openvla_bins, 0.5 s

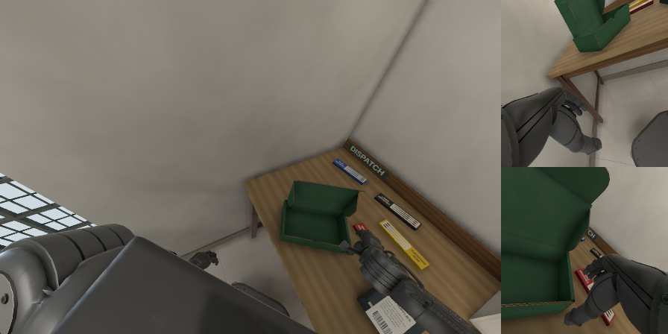R 357 262 575, -2 51 86, 70 -61 38, 69, tips 12 -1 105, 18 80 105, 3 80 105, -10 80 102, -24 80 90. L -150 378 609, 15 71 69, -55 63 -54, 50, tips 13 -8 105, 18 -71 105, 3 -70 105, -11 -71 102, -23 -73 92. Base. Head 24 49. Camera 731, 0 -65 -76

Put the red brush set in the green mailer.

198 131 148 129 168 186 218 128 128 128 128 128 128 128 128 128 128 128 128 128 128 128 128 128 128 128 128 128 159 128 128 128 128 128 128 128 128 128 128 128 128 128 128 128 128 128 128 128 128
